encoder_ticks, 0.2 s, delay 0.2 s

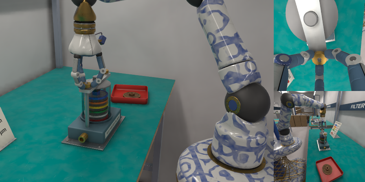R joints 64 34 72 90 -32 80 -112, 499 -120 198, 0 0 -100, -54 84 0, 23, tips 0 -20 146, 17 9 146, -17 10 146. Torso joints 421. Base. Camera 393 639 475, -6 -93 -36, -100 4 5
2776,2432,2867,3070,1679,2963,777,23,0,-20,146,17,9,146,-17,10,146,421,0,0,2048

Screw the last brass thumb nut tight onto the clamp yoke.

2715,2359,2730,3073,1775,2923,1296,8,0,0,136,-8,-4,130,6,-4,131,422,0,0,2048
